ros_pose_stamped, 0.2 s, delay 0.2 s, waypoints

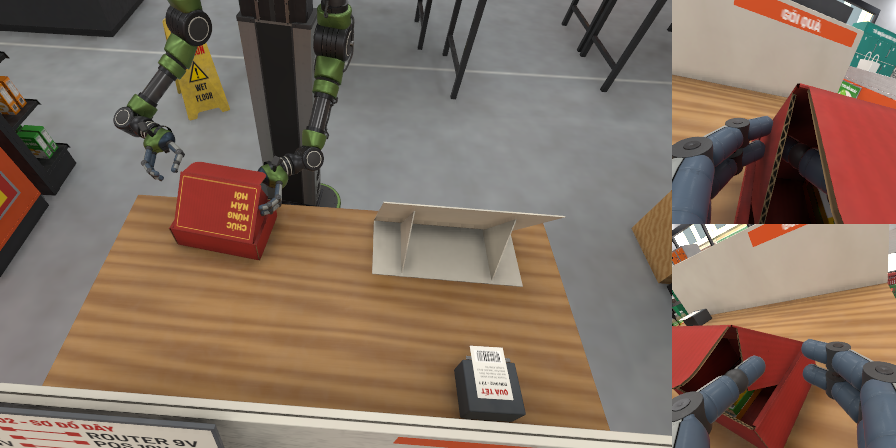R 459 -181 158, 83 53 -18, 49 -84 -22, 30, tips 0 -24 145, 12 23 146, -12 23 146. L 508 101 133, 99 -11 -6, -10 -98 18, 0, tips 0 -3 141, 12 -17 146, -12 -22 146. Base. Camera 1139 430 955, -60 -10 -80, -20 98 2
right_pose: {position: {x: 0.4585, y: -0.1806, z: 0.1575}, orientation: {x: -0.755, y: -0.133, z: -0.593, w: 0.247}}
right_gripper: {position: 0.0301}
right_thumb: {thumb_x: 0.0000, thumb_y: -0.0243, thumb_z: 0.1453}
right_index: {index_x: 0.0115, index_y: 0.0229, index_z: 0.1464}
right_middle: {middle_x: -0.0115, middle_y: 0.0228, middle_z: 0.1463}
left_pose: {position: {x: 0.5078, y: 0.1009, z: 0.1335}, orientation: {x: 0.726, y: 0.025, z: 0.679, w: 0.101}}
left_gripper: {position: 0.0000}
left_thumb: {thumb_x: 0.0000, thumb_y: -0.0028, thumb_z: 0.1410}
left_index: {index_x: 0.0115, index_y: -0.0168, index_z: 0.1458}
left_middle: {middle_x: -0.0115, middle_y: -0.0218, middle_z: 0.1458}
base: {forward: 0.0000, left: 0.0000, turn_left: 0.000}

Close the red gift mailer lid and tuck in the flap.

right_pose: {position: {x: 0.5040, y: -0.1734, z: 0.1678}, orientation: {x: -0.856, y: -0.138, z: -0.458, w: 0.196}}
right_gripper: {position: 0.0300}
right_thumb: {thumb_x: 0.0000, thumb_y: -0.0237, thumb_z: 0.1453}
right_index: {index_x: 0.0115, index_y: 0.0231, index_z: 0.1465}
right_middle: {middle_x: -0.0115, middle_y: 0.0222, middle_z: 0.1464}
left_pose: {position: {x: 0.5074, y: 0.1008, z: 0.1334}, orientation: {x: 0.732, y: 0.028, z: 0.673, w: 0.104}}
left_gripper: {position: 0.0002}
left_thumb: {thumb_x: 0.0000, thumb_y: -0.0075, thumb_z: 0.1389}
left_index: {index_x: 0.0115, index_y: -0.0090, index_z: 0.1433}
left_middle: {middle_x: -0.0115, middle_y: -0.0159, middle_z: 0.1437}
base: {forward: -0.0004, left: -0.0004, turn_left: 0.000}
